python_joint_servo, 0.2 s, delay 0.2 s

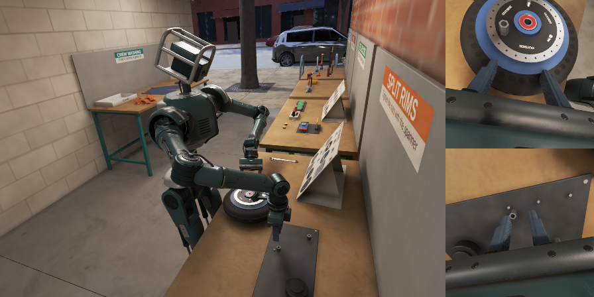R joints 86 51 -108 86 -90 70 34, 499 -308 69, -1 1 -100, -2 100 1, 30. L joints 60 42 -99 125 -139 35 -161, 318 -18 72, 16 -71 -69, -98 -22 0, 70. Torso joints 486. Base. Camera 630 -1032 749, -36 83 -41, 93 37 -8
right.servo_j([1.508, 0.884, -1.878, 1.496, -1.574, 1.214, 0.595])
right.gripper.move(0.030)
left.servo_j([1.053, 0.733, -1.733, 2.186, -2.427, 0.614, -2.812])
left.gripper.move(0.070)
torso.move(0.486)
base.move(0.000, 0.000, 0.000)

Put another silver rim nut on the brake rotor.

right.servo_j([1.490, 0.880, -1.873, 1.426, -1.568, 1.204, 0.433])
left.servo_j([1.049, 0.726, -1.740, 2.172, -2.426, 0.626, -2.813])
